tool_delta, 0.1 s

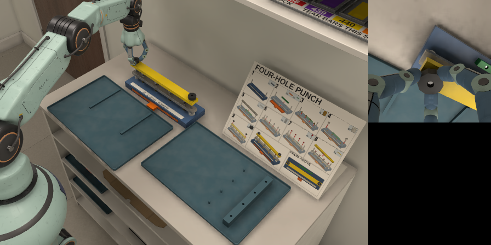R -202 997 1300, 0 100 0, 72 0 -69, 24, tips 0 -20 146, 19 8 146, -16 11 146. Base. Camera 1125, 0 73 69, 100 0 0

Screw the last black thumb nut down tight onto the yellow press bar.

R500500500500500502485t501520490i470489481m522480483
